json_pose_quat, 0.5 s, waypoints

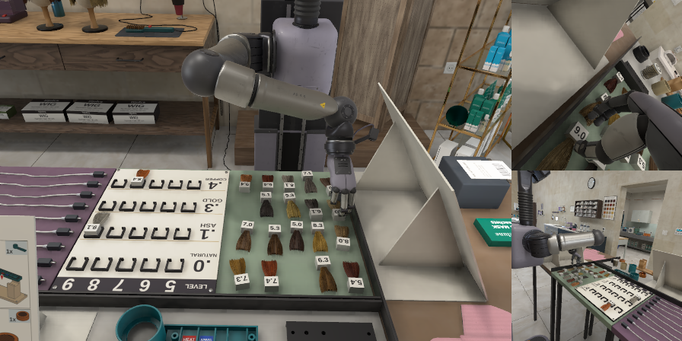R 414 68 904, -10 0 -100, 99 3 -10, 31, tips 13 17 105, 20 61 105, 6 62 105, -9 34 55. Base. Camera 1037 -125 1433, -82 0 -58, -1 100 1
{"arm": {"position": [0.414, 0.068, 0.904], "rotation": [0.034, -0.696, -0.716, 0.036], "gripper": 0.031, "thumb": [0.013, 0.017, 0.105], "index": [0.020, 0.061, 0.105], "middle": [0.006, 0.062, 0.105], "ring": [-0.009, 0.034, 0.055]}, "base": [0.000, 0.000, 0.000]}

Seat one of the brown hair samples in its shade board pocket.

{"arm": {"position": [0.413, 0.067, 0.881], "rotation": [0.035, -0.693, -0.719, 0.036], "gripper": 0.022, "thumb": [0.013, 0.023, 0.105], "index": [0.020, 0.057, 0.105], "middle": [0.006, 0.057, 0.105]}}
